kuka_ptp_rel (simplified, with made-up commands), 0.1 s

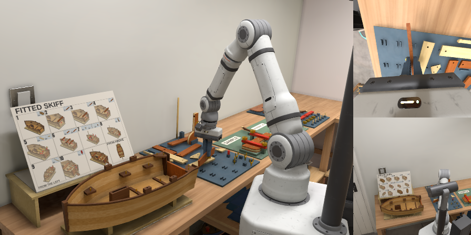R joints 38 27 123 0 30 59, 401 -267 91, 0 0 -100, 99 -13 0, 6. Torso joints 528. Camera 46 1097 698, 33 -89 -30, -93 -36 4

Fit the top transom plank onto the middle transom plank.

PTP_REL {A1 -1.59, A2 -1.59, A3 0.76, A4 -0.08, A5 0.77, A6 -2.42}
GRIP(0.4)
